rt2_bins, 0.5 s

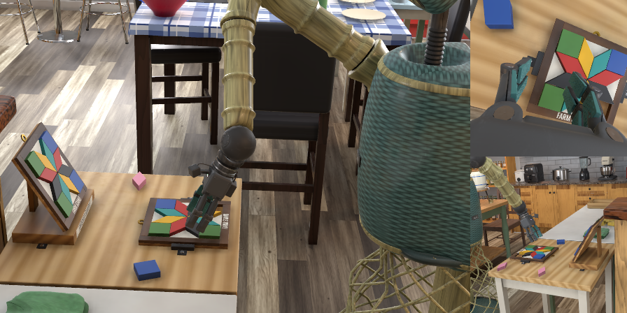R 608 100 83, 43 4 -90, 8 -100 0, 69. Camera 441 1729 1021, 4 -90 -42, -100 -6 3

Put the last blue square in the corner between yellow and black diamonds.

0 179 201 130 128 128 166 98
